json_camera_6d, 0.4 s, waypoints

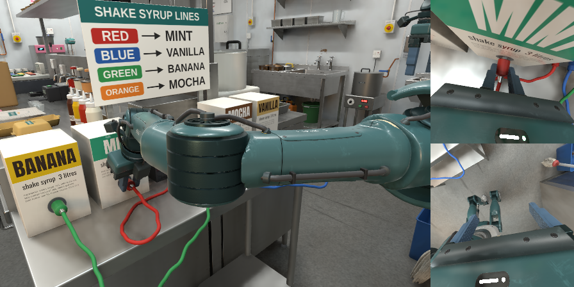R 592 -213 795, 2 94 34, 85 -20 49, 110. L -216 102 698, -32 69 66, 73 -26 63, 24. Base. Camera 390, -2 -94 -34
{"right": {"position": [0.592, -0.213, 0.795], "rotation": [-0.524, -0.282, 0.804, 0.852, -0.195, 0.486], "gripper": 0.110}, "left": {"position": [-0.216, 0.102, 0.698], "rotation": [-0.604, -0.679, 0.418, 0.732, -0.265, 0.628], "gripper": 0.024}, "base": [0.000, 0.000, 0.000]}

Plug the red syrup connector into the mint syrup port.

{"right": {"position": [0.591, -0.213, 0.796], "rotation": [-0.524, -0.280, 0.804, 0.852, -0.196, 0.486], "gripper": 0.110}, "left": {"position": [-0.220, 0.100, 0.702], "rotation": [-0.601, -0.686, 0.410, 0.731, -0.264, 0.629], "gripper": 0.000}, "base": [0.000, 0.000, 0.000]}
